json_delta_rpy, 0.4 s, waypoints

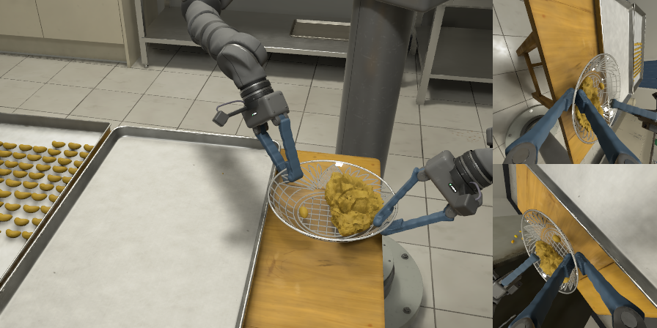R 491 133 68, 9 64 -76, -10 -76 -65, 2. L 487 340 68, 42 -56 -72, 10 -76 65, 2. Camera 1168 659 708, -59 -56 -58, -69 72 0

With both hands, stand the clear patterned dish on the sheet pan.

{"right": {"position": {"x": 85.6, "y": -100.8, "z": 21.9}, "rotation": {"roll": 0.5, "pitch": -0.2, "yaw": -4.0}, "grip": 0.00}, "left": {"position": {"x": 102.3, "y": -103.7, "z": 22.0}, "rotation": {"roll": -0.2, "pitch": 0.5, "yaw": -4.5}, "grip": 0.00}}
